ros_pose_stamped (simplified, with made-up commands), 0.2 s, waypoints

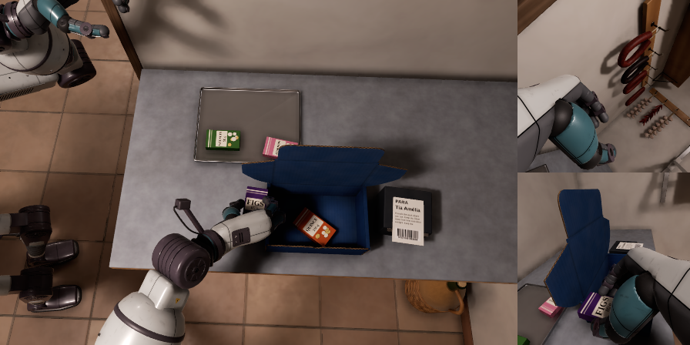R 885 -128 136, 22 58 -78, 97 -24 10, 42, tips 21 26 153, 30 86 154, 6 91 155. L 682 181 465, 78 -63 -3, -62 -76 -21, 40, tips 21 -28 153, 30 -88 154, 6 -88 154. Base. Camera 833 -385 1044, 8 34 -94, 98 -21 1
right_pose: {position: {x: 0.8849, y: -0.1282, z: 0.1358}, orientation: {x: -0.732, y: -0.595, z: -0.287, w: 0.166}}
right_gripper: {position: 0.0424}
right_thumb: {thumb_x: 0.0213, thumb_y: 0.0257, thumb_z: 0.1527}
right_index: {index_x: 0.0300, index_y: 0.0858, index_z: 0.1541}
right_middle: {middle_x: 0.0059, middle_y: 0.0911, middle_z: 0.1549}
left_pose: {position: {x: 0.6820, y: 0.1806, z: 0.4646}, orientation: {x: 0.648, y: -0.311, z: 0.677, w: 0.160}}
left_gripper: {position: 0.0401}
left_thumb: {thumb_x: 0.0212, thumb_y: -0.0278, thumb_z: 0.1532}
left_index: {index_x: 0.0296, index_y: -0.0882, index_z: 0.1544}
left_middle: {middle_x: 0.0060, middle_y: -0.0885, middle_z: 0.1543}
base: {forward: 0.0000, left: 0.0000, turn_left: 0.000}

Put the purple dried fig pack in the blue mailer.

right_pose: {position: {x: 0.9777, y: -0.1600, z: 0.1360}, orientation: {x: -0.726, y: -0.603, z: -0.287, w: 0.167}}
right_gripper: {position: 0.0274}
right_thumb: {thumb_x: 0.0218, thumb_y: 0.0360, thumb_z: 0.1511}
right_index: {index_x: 0.0298, index_y: 0.0812, index_z: 0.1529}
right_middle: {middle_x: 0.0059, middle_y: 0.0851, middle_z: 0.1534}
left_pose: {position: {x: 0.6819, y: 0.1811, z: 0.4635}, orientation: {x: 0.650, y: -0.311, z: 0.674, w: 0.162}}
left_gripper: {position: 0.0399}
left_thumb: {thumb_x: 0.0212, thumb_y: -0.0276, thumb_z: 0.1532}
left_index: {index_x: 0.0296, index_y: -0.0886, index_z: 0.1546}
left_middle: {middle_x: 0.0061, middle_y: -0.0886, middle_z: 0.1542}
base: {forward: -0.0002, left: 0.0002, turn_left: 0.000}
